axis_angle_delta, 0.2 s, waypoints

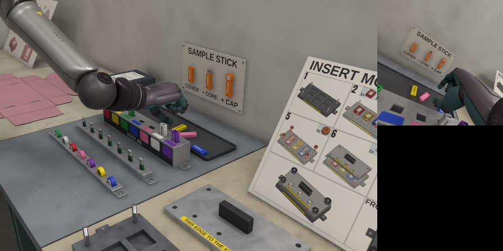R 656 -61 84, 54 4 -84, 84 -9 54, 13, tips 15 27 124, 15 67 126, 7 43 74, -10 40 66, -21 39 60. Base. Camera 145 -735 447, 58 70 -42, 78 -63 1

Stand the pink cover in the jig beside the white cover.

position: 1.4 0.4 -0.7; rotation: -0.66 0.27 0.70 20.6; gripper: 1.4; thumb: 0.0 0.0 0.0; index: 0.0 0.0 0.0; middle: 0.0 0.0 0.0; ring: 0.0 0.0 0.0; little: 0.0 0.0 0.0
base: 0.0 -0.1 0.0
